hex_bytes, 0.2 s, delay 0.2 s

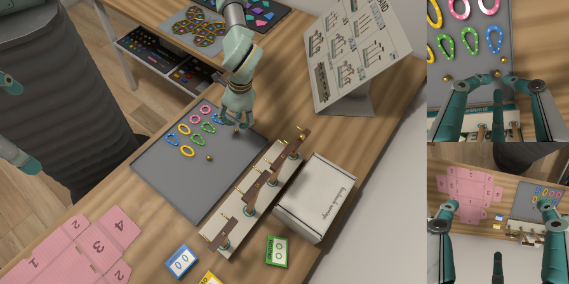R -290 254 168, 0 100 0, 87 0 50, 142, tips 0 -82 147, 71 41 147, -71 41 147. L 50 623 450, 0 100 0, 32 0 95, 24, tips 0 20 147, 17 -10 147, -18 -10 147. Base. Camera 690, -3 86 52, 100 3 0

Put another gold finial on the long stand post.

7FC7FF8028008008000008008008008008008008008008008027F98A58087ED77AD3D800800800800800800800800800800800800
